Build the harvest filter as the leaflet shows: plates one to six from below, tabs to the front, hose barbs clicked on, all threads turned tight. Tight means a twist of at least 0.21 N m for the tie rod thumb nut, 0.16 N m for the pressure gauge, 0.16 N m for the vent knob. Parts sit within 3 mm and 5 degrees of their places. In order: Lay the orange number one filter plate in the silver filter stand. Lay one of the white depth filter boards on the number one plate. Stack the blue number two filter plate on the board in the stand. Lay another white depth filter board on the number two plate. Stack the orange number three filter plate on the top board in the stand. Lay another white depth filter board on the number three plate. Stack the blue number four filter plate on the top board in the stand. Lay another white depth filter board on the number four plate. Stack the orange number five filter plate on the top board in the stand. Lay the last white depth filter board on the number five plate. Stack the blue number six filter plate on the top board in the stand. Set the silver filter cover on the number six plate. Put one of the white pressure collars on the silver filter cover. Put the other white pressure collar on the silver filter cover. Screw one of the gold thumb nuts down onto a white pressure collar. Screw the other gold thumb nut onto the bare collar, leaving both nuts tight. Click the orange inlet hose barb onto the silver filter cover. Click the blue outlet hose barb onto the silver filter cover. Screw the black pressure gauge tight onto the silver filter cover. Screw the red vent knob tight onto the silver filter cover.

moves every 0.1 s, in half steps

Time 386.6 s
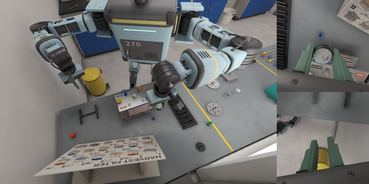C555 R408643364500600500424500436018e359594423 L515630322500600500408500460034e588577347

L436506576500436500500
L437526572500440500500
L448542562502448502500
L463542543500462502500
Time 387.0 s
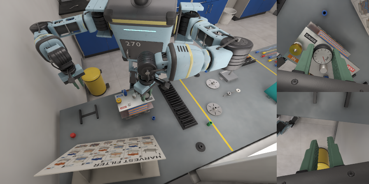C555 R408644364500600500424500436018e359594423 L502635338500600500435500424034e579577345

L480530524500478502500
L491514510
L498502502500498500500
hold
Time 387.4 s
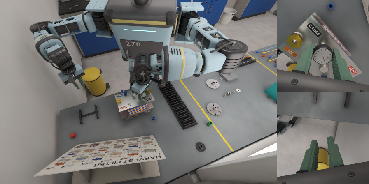C555 R409643364500600500424500435018e359594423 L499639341500600500443500418034e577578344

hold
L504504497500500498500
L505508495502500498500
L502510498
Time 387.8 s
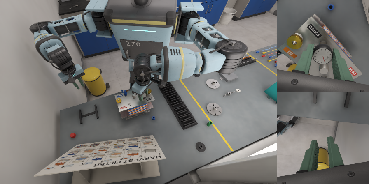C555 R408643364500600500424500435018e359594423 L500640341501600500443501418034e576579344

L500512500
L500512500
L500510500
L502506500
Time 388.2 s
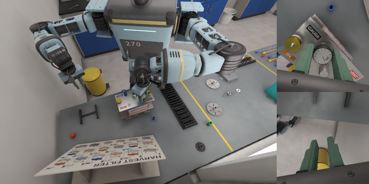C555 R408643364500600500424500436018e359594423 L499642341501600500443501418034e576580344

hold
hold
L502506500500548500500e498498500
L502506498500594500500
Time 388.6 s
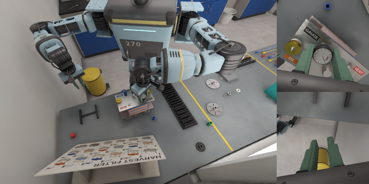C555 R408643364500600500424500436018e359594423 L499642341501600500425501434034e576580344

L500506500502610500500
L502506500502612500500
L502506500502614500500e502504500
L502506500502612498500
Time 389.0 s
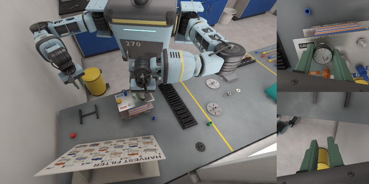C555 R408644364500600500424500436018e359594423 L499642341501600500401501513034e576581344

L502506500500612498500
L502506500502614500500
L502506500502614498500e498504498
L502506500500612498500
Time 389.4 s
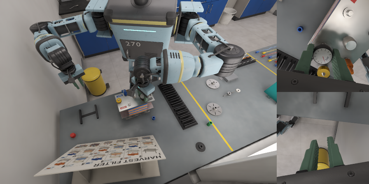C555 R408644364500600500424500435018e359594423 L499642341500600500444500583034e576583344

L502506500500612500500
L502506500502612498500e500504500
L502506500500612498500
L502506500500614500500
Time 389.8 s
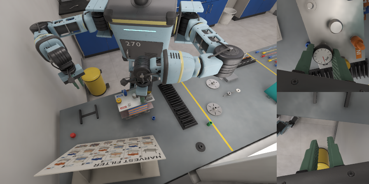C555 R408643364500600500424500436018e359594423 L499642341500600500525500597034e576584344

L504506499502614500500e502506500
L504506499502612500500
L504506499500612500500
L504506499502612498500e500504500
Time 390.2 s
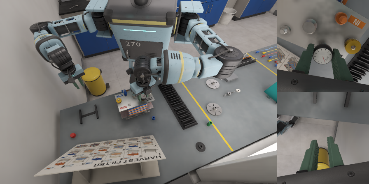C555 R408643364500600500424500435018e359594423 L499642341500600500589500545034e577585344

L504506499502612498500
L504506499502614500500
L504506497502614498500e500504500
L504506497500612498500
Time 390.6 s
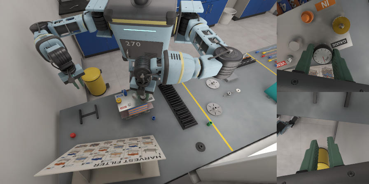C555 R408643364500600500424500436018e359594423 L499642341500600500593500463034e577586344

L504506497502612500500
L502506498502614498500e498502498
L502506498500612498500
L502506498500604500500
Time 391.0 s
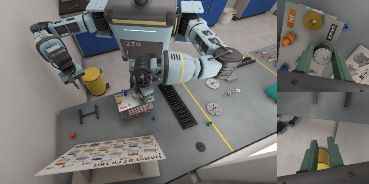C555 R409644364500600500424500435018e359594423 L499642341501600501535500406034e577586344

L502506498500566500500
L502506498500524500500
hold
hold
